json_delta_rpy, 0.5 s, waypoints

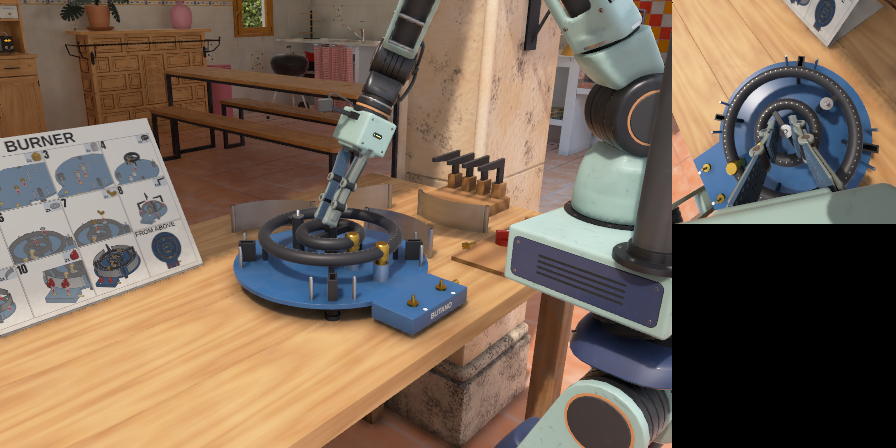R 433 214 128, 8 44 -90, 98 -22 -1, 21. Base. Camera -341 820 462, 73 -59 -34, -63 -78 0

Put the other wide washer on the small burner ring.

{"arm": {"position": {"x": -1.2, "y": 0.2, "z": -5.5}, "rotation": {"roll": 0.0, "pitch": -0.1, "yaw": 0.0}, "grip": 0.20}}
